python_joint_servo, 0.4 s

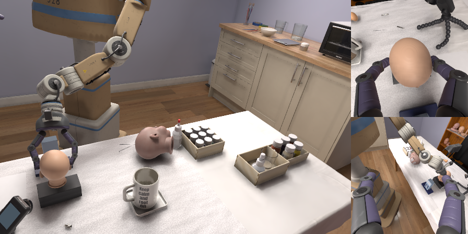R joints 73 38 -49 83 -84 40 123, 382 -112 448, -26 88 -41, 95 31 7, 126, tips 0 -74 146, 0 74 147. L joints 43 5 -56 47 22 -62 152, 608 269 138, 60 42 -68, 57 -82 0, 73, tips 0 47 146, 0 -43 147. Torso joints 612. Camera 1093 708 676, -84 -17 -51, -26 96 11
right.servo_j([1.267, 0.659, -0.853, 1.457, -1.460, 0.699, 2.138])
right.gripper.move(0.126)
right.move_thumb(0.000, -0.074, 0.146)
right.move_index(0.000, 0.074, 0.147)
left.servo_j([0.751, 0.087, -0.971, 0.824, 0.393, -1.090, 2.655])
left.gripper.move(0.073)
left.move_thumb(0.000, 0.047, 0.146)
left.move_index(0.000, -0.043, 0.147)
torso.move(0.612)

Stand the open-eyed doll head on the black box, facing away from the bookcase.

right.servo_j([1.266, 0.659, -0.854, 1.457, -1.459, 0.698, 2.137])
left.servo_j([0.737, 0.055, -0.945, 0.769, 0.431, -1.040, 2.614])
left.gripper.move(0.058)
left.move_thumb(0.000, 0.037, 0.145)
left.move_index(0.000, -0.028, 0.145)
